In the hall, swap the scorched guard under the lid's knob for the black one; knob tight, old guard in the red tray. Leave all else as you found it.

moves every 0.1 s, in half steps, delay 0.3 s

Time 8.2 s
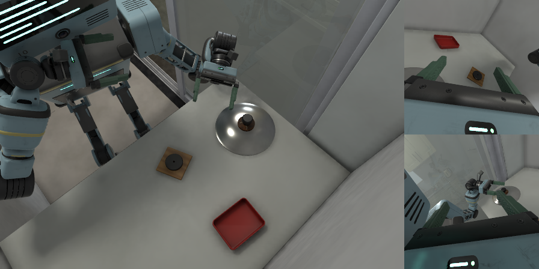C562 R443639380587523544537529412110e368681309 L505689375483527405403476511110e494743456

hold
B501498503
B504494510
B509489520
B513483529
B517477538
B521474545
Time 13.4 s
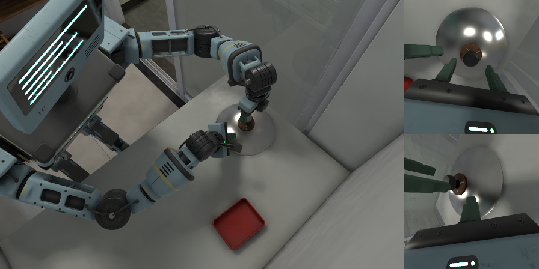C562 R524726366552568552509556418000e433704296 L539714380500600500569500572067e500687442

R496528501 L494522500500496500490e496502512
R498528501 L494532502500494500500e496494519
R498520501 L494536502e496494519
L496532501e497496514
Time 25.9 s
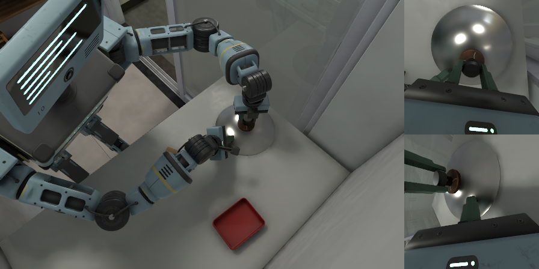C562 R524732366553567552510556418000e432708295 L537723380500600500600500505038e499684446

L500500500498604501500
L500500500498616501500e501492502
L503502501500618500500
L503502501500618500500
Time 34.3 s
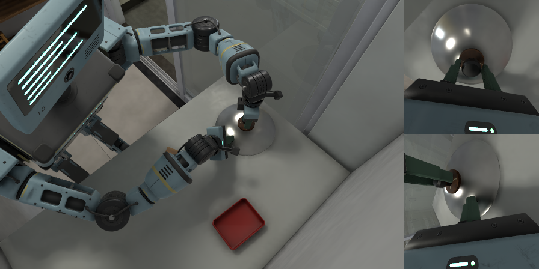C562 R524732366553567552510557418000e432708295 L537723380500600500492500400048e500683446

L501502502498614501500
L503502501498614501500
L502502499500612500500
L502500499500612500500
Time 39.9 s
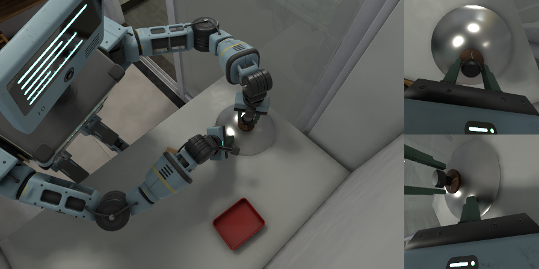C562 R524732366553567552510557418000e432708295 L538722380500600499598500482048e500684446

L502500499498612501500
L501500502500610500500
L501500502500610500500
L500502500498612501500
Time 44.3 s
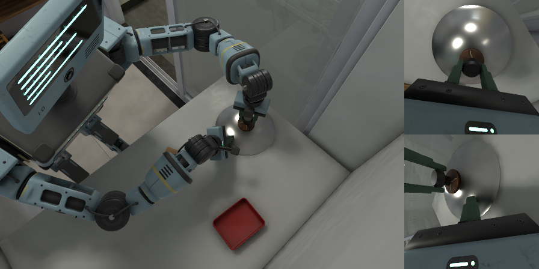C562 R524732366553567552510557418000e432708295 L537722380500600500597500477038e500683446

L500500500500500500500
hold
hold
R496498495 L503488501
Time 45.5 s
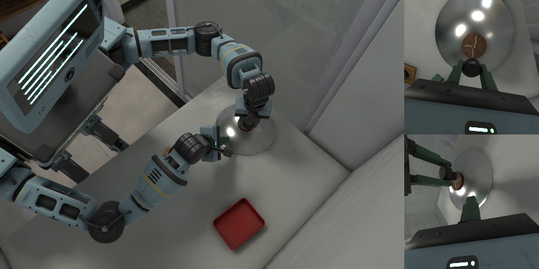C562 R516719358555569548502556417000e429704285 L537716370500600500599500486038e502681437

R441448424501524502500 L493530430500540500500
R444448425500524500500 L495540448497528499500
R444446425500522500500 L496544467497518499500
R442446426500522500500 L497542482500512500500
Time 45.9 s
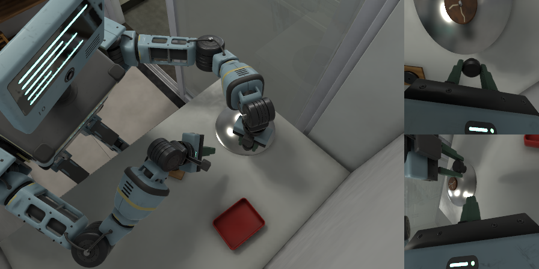C562 R504707341561570537487555417000e423702270 L535717350500600501586500449038e503680418

R442446426499524498500 L498540488
R445450429499522498500e461470453 L500534494500502500500
R453454437501518497500 L499528498
R462464450501514497500 L500526500
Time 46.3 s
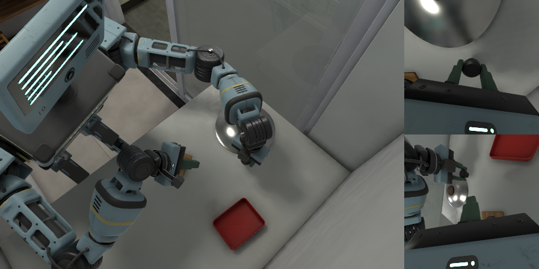C562 R491695325567570526473555421000e415698258 L534726341500600500576500436038e502683411

R472476466502512499500 L501524502
R487486482
L500506500500502500500
hold
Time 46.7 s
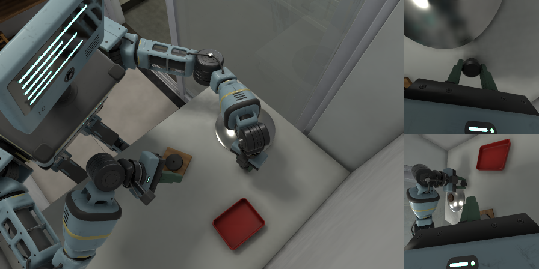C562 R481686311571568516464556425000e407693250 L534733340500600500576500435038e501686410

hold
hold
hold
L500500500500500500500
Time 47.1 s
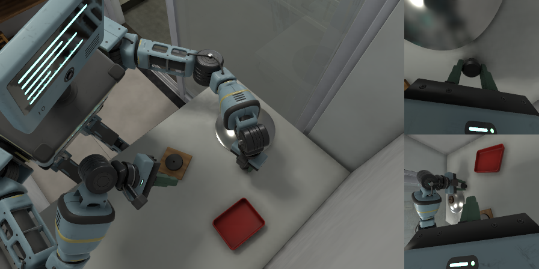C562 R479684309572568515461556427000e406692249 L534734340500600500575500434038e501687411

hold
R500500500
hold
L500500500500500500516
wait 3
L500494500
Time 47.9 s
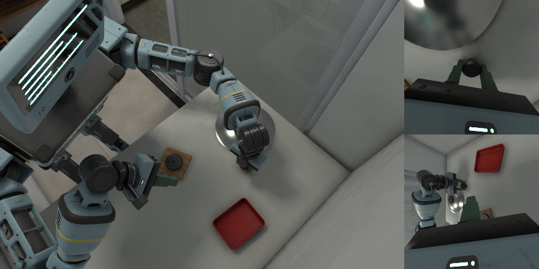C562 R479684309572568515461556427000e406692249 L534734340500600500575500434045e501687411

L500476500
L500456506502502499503
L504440522502510495500
L507440547501524487509
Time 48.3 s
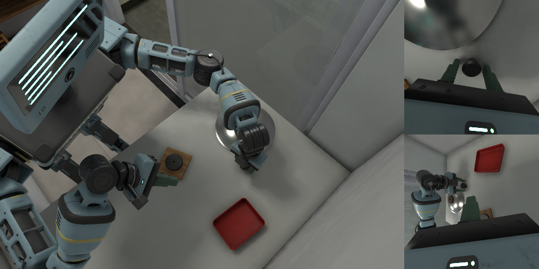C562 R479684309572568515461556427000e406692249 L534733340500600500575500434054e501687411

L512454577504544477500
L513474602508556471510
L515488612514562469500
L513498608517560470507
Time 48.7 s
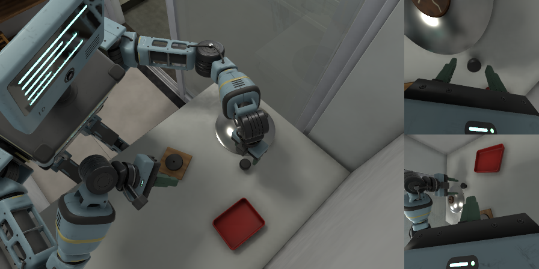C562 R479684309572568515461556427000e406692249 L534722345505600501569497428066e503681416

L512502598520552473500
L508504578517540478500
L506510549512526487500
L505514524506514493500
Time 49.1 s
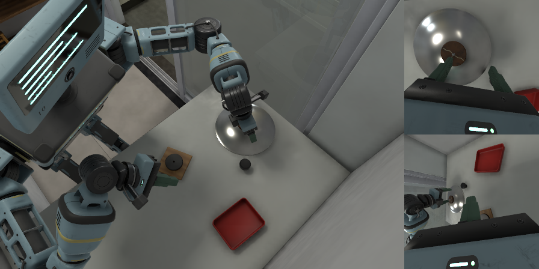C562 R479684309572568515461556427000e406692249 L538719371532595502526494404083e501680441

L503508507
hold
hold
hold
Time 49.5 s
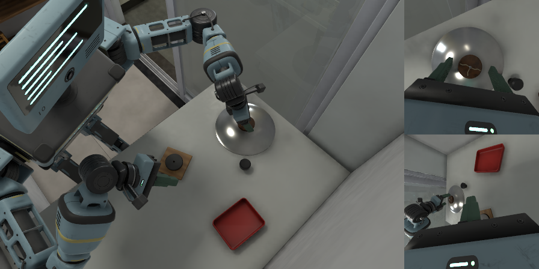C562 R479684309572568515461556427000e406692249 L539721381541591503508500400083e498680453

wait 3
L499510498500500500493
L499522498500500500492
L500530500
L500530500
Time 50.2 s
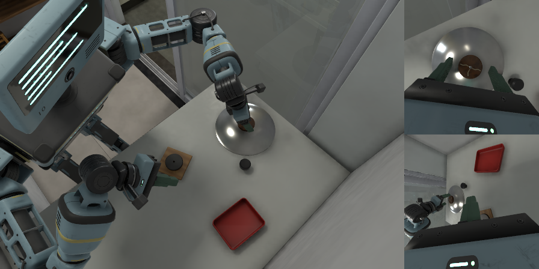C562 R479684309572568515461556427000e406692249 L539721380541591503508500400082e497680453

L500520500
hold
hold
L500500500500500500477
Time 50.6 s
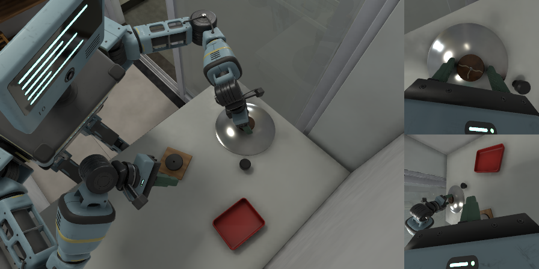C562 R479684309572568515461556427000e406692249 L539727380541591504508500400075e497682453

hold
hold
hold
hold
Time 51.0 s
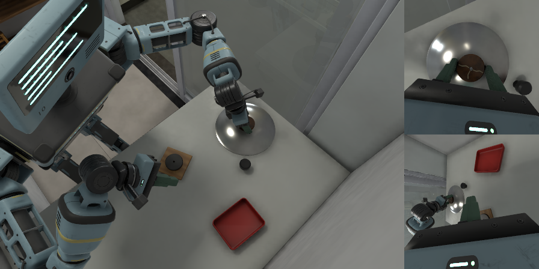C562 R479684309572568515461556427000e406692249 L539727380541591504508500400063e497683453

hold
L500478500e501482502
L500460500e501478502
L502454499
L500462489500502500500
L494474445501516502500
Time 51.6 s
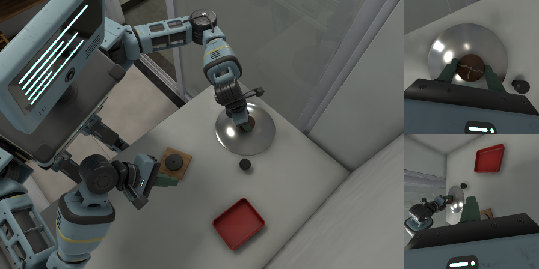C562 R479684309572568515461556427000e406692249 L539726380541591504508500400062e497681453

L485486399502532506500
L482494379500538506500
R499500498 L484498378500538504500e516494413
L483500382499536503500e511494415
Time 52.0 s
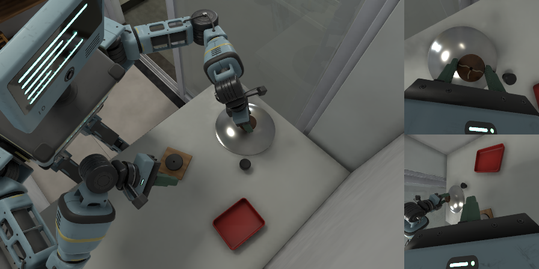C562 R479684309572568515461556427000e406692249 L538717373540592501500501400062e499678449

L483500380498536501500e505498412
L482502379498538501500e500500410
L482500379498538501500
L483498380497536499500
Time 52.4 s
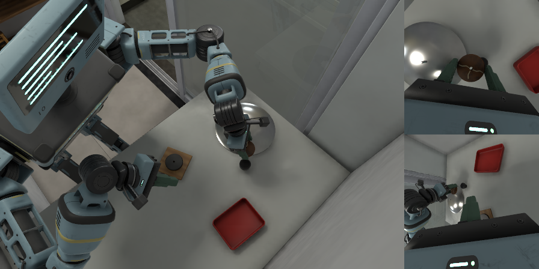C562 R479684309572568515461556427000e406692248 L534717346535593490472501404062e503677429

L483498380497536497500
L484500380495538498500
L485502382494536496500
L486512390495534493500
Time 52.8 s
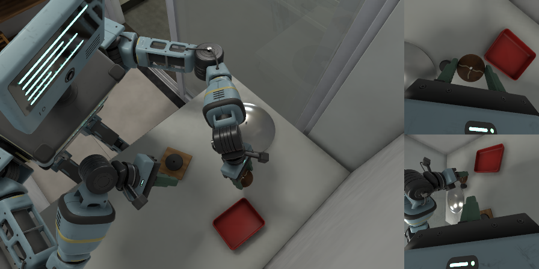C562 R479684309572568515461556427000e406692249 L530717320531593481446500416062e502677409

L487524402496530495500
L490534435497520497500
L496538472497510497500
L502526493
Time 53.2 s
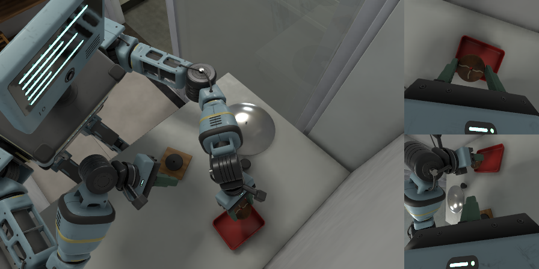C562 R479684309572568515461556427000e406692249 L527719295527592470426500433062e495678388

L502508499500500500500
hold
hold
L504512505
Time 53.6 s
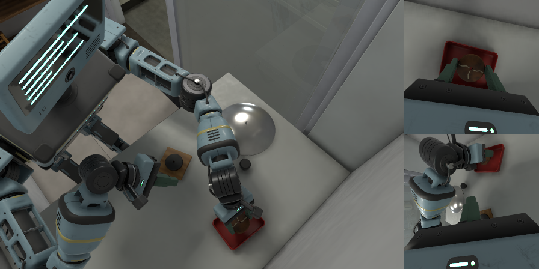C562 R479684309572568515461556427000e406692249 L526725288526591467421500438062e491681381

L507526508500498500500
L507538506
L503540503
L501534502
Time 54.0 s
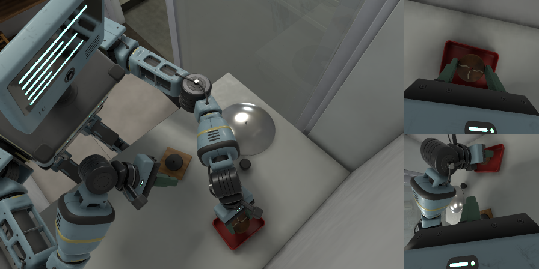C562 R479684309572568515461556427000e406692248 L526727289526591468421500438062e491682381

L501524502
L501512502
hold
hold
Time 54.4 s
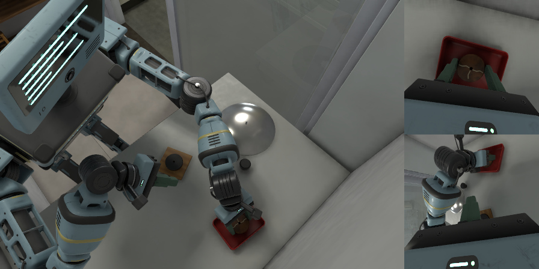C562 R479684309572568515461556427000e406692248 L527734289526591468422500438062e491686381

L500504500500500500510
L500504500500500500509
hold
hold
L500490500
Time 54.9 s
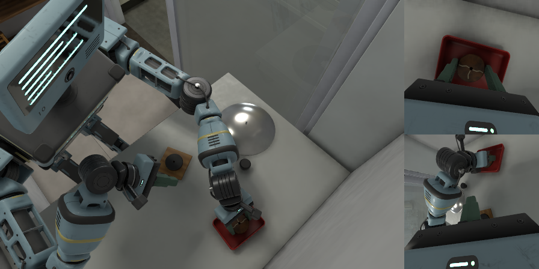C562 R479684309572568515461556427000e406692248 L527735289526591468422501438067e491687381

L500470500
L492456507
L476456522501502502500
L458466542501502502503
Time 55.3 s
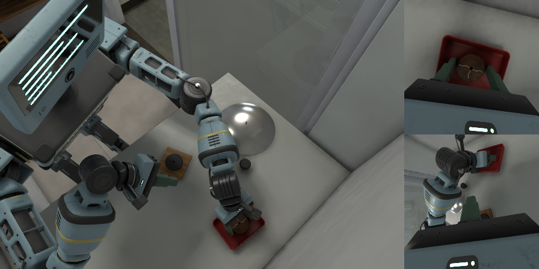C562 R479684309572568515461556427000e406692248 L527734289526591468422500438071e491686381

L439480559501502502500
L424490571503504501500
L419496575503506503500
L416500579503506503504e520498569
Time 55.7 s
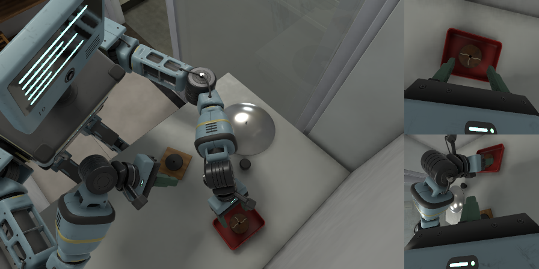C562 R479684309572568515461556427000e406692248 L520725296525591468421500438074e495683388

L418502578503504503500e515494563
L416500579503504503500
L416500579503504503500
L416500579501504504505
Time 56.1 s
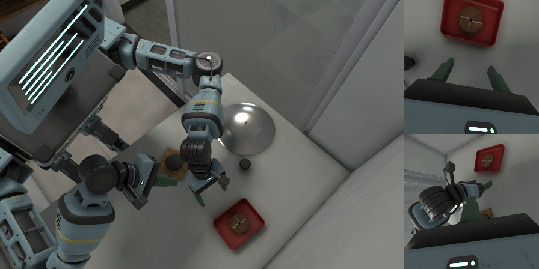C562 R479684309572568515461556427000e406692248 L503724312524592468419501441078e501683404

L418500578501504504500
L421502575503504503500
L430504565503504503500e499498526
L446508550503504503500e498498518
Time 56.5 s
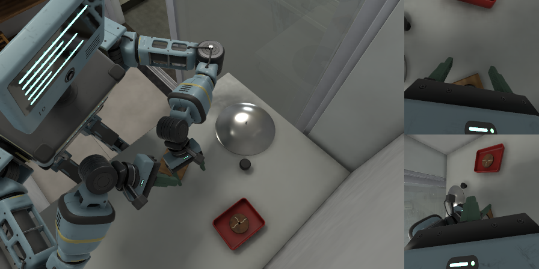C562 R479684309572568515461556427000e406692248 L485724329522592468417500444083e503683417

L468512529
L484512515
L495506504
hold
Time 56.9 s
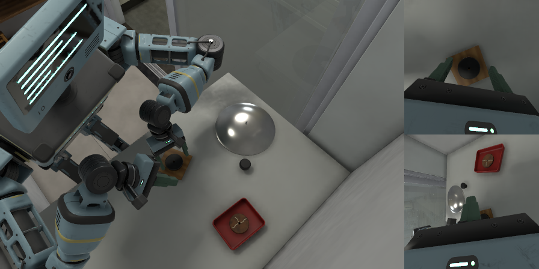C562 R479684309572568515461556427000e405692248 L472725342520593469416500446083e503683424

hold
L500500500
L502508499500500500493
L506522500
L508532499500498500500
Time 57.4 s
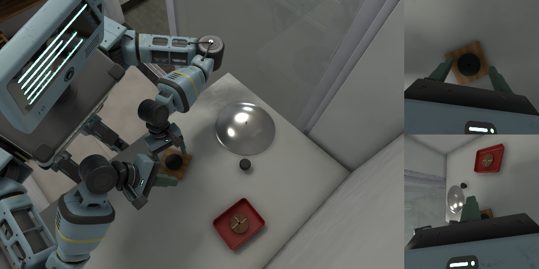C562 R479684309572568515461556427000e405692248 L471727343520593469416500446083e503684424

L506534498
L502528499
hold
hold
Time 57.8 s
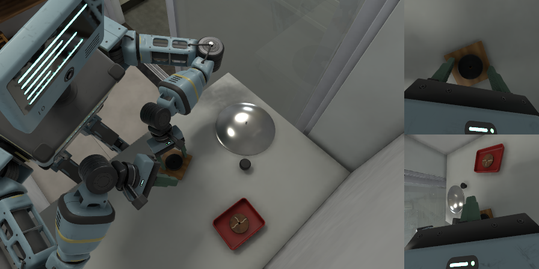C562 R479684309572568515461556427000e405692248 L473732343520593469416500445076e502687425

L500500500500500500476
hold
hold
hold
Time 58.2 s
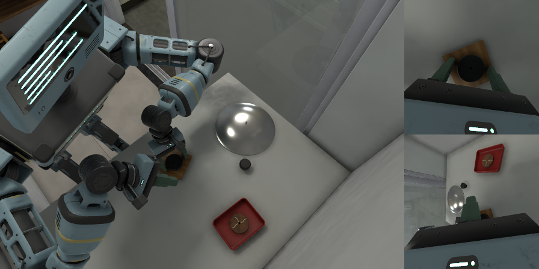C562 R479684309572568515461556427000e405692248 L473734343520593469416500445076e502689425

hold
hold
L500480500
L503458501
L518438508500492500500e505458509
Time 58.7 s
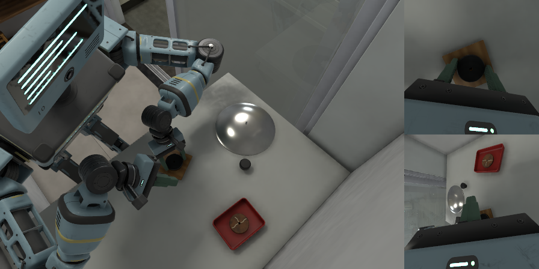C562 R479684309572568515461556427000e405692248 L473734343520593469416500445062e502689425

L538430520501482502500
L561440532504472505500
L583460544504464505500
L594482552503458503500
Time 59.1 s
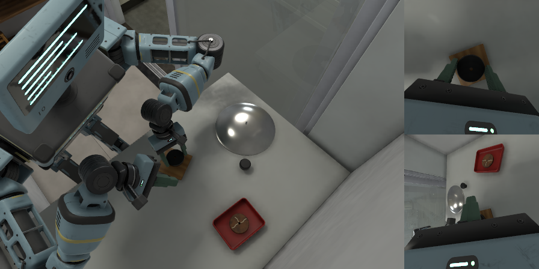C562 R479684309572568515461556427000e405692248 L474726343521593470418500443062e503684426

L596496556503454503500
L598500555503454501500e489494556
L597502553503454501500e489492545
L597500553502454499500
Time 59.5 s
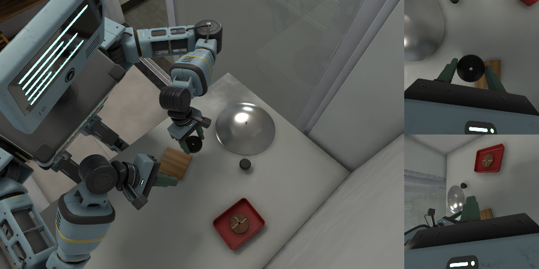C562 R479684309572568515461556427000e406692248 L493717354525594479438498421062e502679437

L598500555501456497500
L598502555500456496500
L595502554500456496500
L587504548500460494500
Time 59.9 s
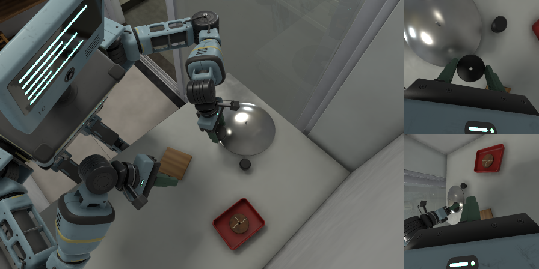C562 R479684309572568515461556427000e405692248 L512717365529595488465499406062e499678447

L574508543500466494500
L549516528500476496500e499500503
L526518514501488497500
L510512505
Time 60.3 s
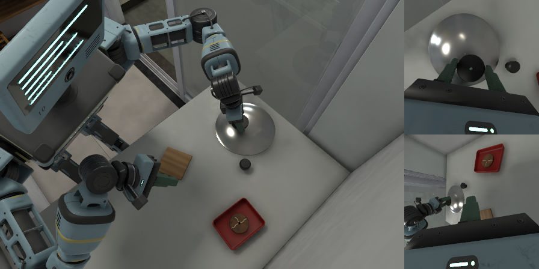C562 R479684309572568515461556427000e405692248 L534718377534594499500499400062e498679452

hold
hold
hold
hold
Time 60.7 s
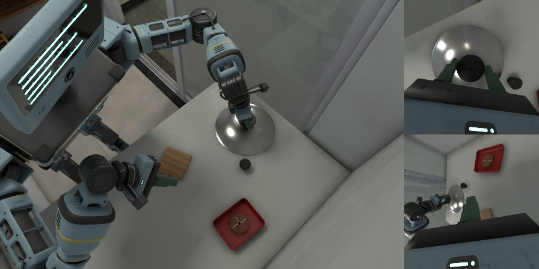C562 R479684309572568515461556427000e405692248 L539721380535594502508499400062e498679453

hold
L500504500
L500508500
L500512500
L500512500
L500512500
L498512501
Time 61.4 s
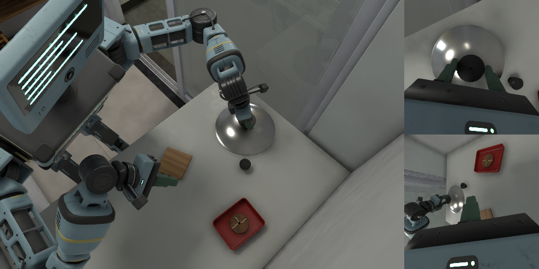C562 R479684309572568515461556427000e405692248 L539721380535594502508499400062e498680453

L498512501
L500510500
L500510500
L499512498
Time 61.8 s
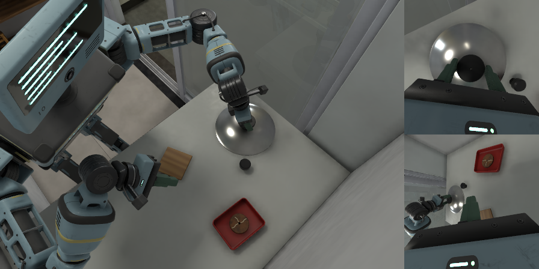C562 R479684309572568515461556427000e405692248 L539724380535594502508499400062e497681453

L500512500
L500510500
L500506500
hold
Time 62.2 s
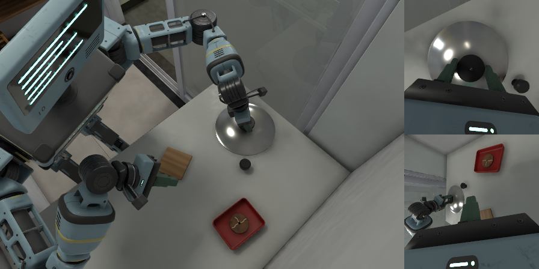C562 R479684309572568515461556427000e405692248 L539727380535594502508499400062e497682453

hold
L500500500500500500500
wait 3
L500500500500500500511
hold
hold
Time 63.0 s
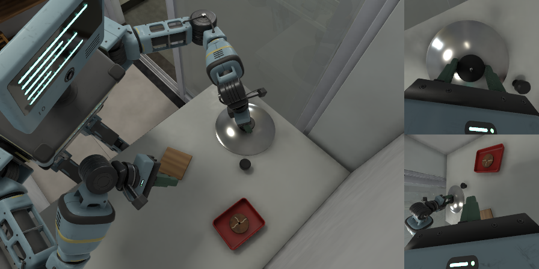C562 R479684309572568515461556427000e405692248 L539727380536593502508499400062e497682453

hold
L500494500
L500480500
L498468488497494503500
L494462462493480511500
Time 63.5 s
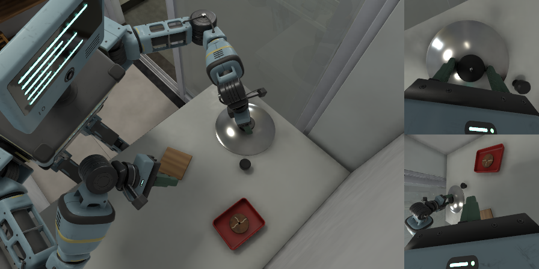C562 R479684309572568515461556427000e405692248 L539727380536593502508498400073e497682453

L492464434489464517497
L490478412487452522500
L488490402488446524500
L487498398490444523497
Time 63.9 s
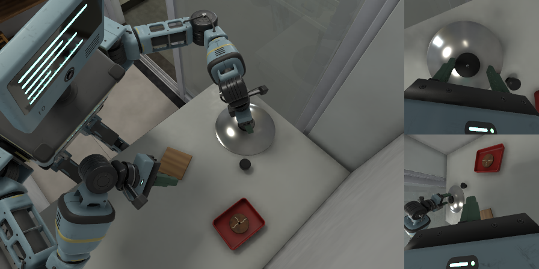C562 R479684309572568515461556427000e405692248 L539723379534594501512497401073e499680449

L487506402491446522496
L488516411493450522500
L490522429496458519500
L495528459497476510500
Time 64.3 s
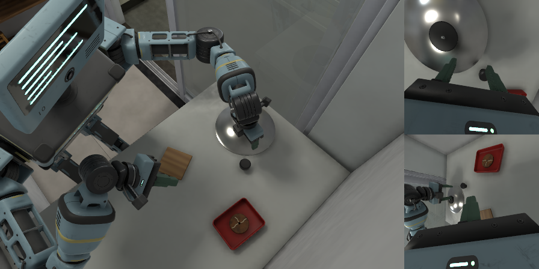C562 R479684309572568515461556427000e406692248 L536718356514599501552494415067e503680427

L498526484499490503500
L499516498
hold
hold
